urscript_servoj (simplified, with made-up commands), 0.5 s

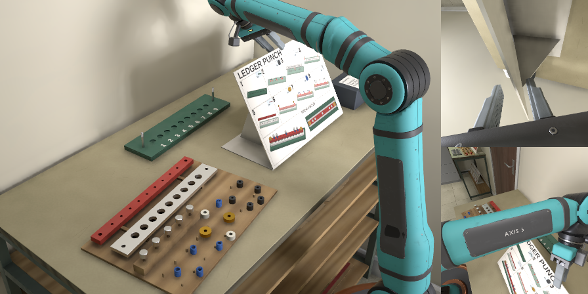R joints 10 9 79 -40 110 64, 650 -236 271, -42 -54 -73, 87 0 -50, 34. Base. Camera -144 1001 878, 53 -65 -55, -78 -63 0
servoj([0.1663, 0.1646, 1.3828, -0.6998, 1.9151, 1.1132])
rq_move(176)
set_base([0.000, 0.000, 0.0000])

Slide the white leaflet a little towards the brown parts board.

servoj([0.1830, 0.1506, 1.4254, -0.6974, 1.8817, 1.1192])
set_base([0.000, 0.000, 0.0001])
